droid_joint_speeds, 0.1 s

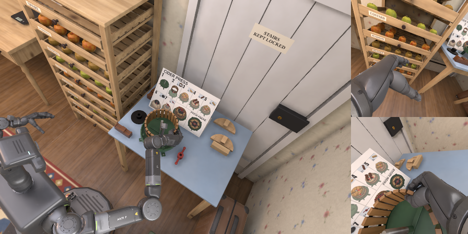R joints 80 34 -61 86 22 -74 138, 742 -207 159, 74 42 -53, 38 -91 -18, 6, tips 15 36 123, 19 56 125, 5 59 124, -12 59 121, -28 55 109. L joints -31 21 61 120 97 -65 12, 282 436 22, 41 -71 -57, -86 -50 0, 96, tips 15 12 123, 21 -106 124, 4 -106 125, -13 -107 122, -28 -104 102. Torso joints 176. Base. Camera 194 -489 1225, 48 27 -83, 64 -75 13

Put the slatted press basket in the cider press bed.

[0.04, -0.02, 0.00, -0.05, 0.13, -0.08, -0.10, 1.00, 0.000, 0.000, 0.000, 0.000, 0.000, 0.000, 0.000, 0.000, 0.000, 0.000, 0.000, 0.000, 0.000, 0.000, 0.000, 0.00, 0.00, 0.00, 0.00, 0.00, 0.00, 0.00, 0.00, 0.000, 0.000, 0.000, 0.000, 0.000, 0.000, 0.000, 0.000, 0.000, 0.000, 0.000, 0.000, 0.000, 0.000, 0.000, 0.000, 0.000, 0.000, 0.00]
